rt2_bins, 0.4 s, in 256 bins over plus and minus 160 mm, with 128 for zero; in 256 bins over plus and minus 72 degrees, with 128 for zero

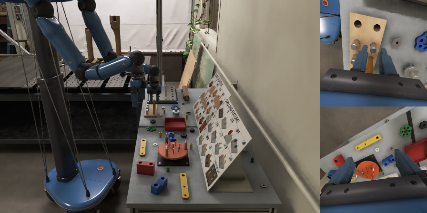R 585 -228 257, 0 0 -100, 0 100 0, 94. L 532 202 65, 0 0 -100, 96 28 0, 30. Base. Camera 1051 -1411 798, -26 87 -41, 96 28 0

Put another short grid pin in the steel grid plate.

0 128 128 128 128 128 128 0 128 128 112 128 128 128 175 128 128 128
